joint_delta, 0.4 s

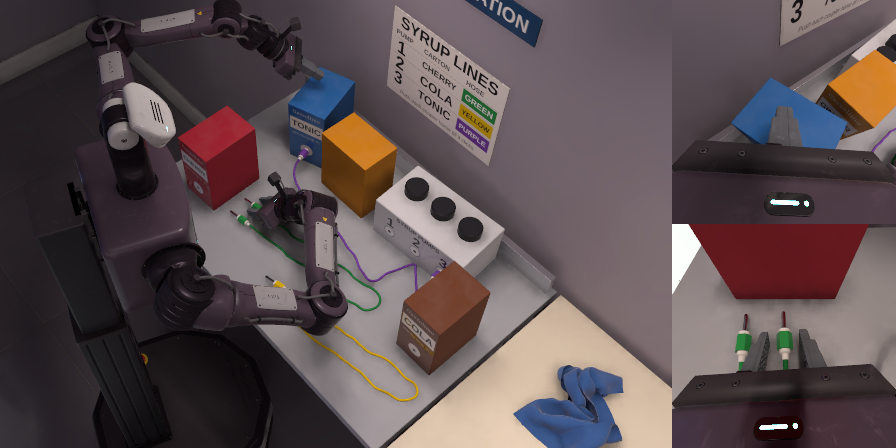R joints 61 11 -86 84 -53 12 -143, 341 195 16, -38 68 -63, 88 48 0, 38. L joints 106 88 -95 108 -49 4 -89, 577 370 250, 71 -29 -64, -38 -92 0, 0. Torso joints 698. Base. Camera 20 -1035 1704, 24 53 -81, 93 -38 2

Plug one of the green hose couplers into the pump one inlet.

R500500500500500500500462 L500500500500500500500501
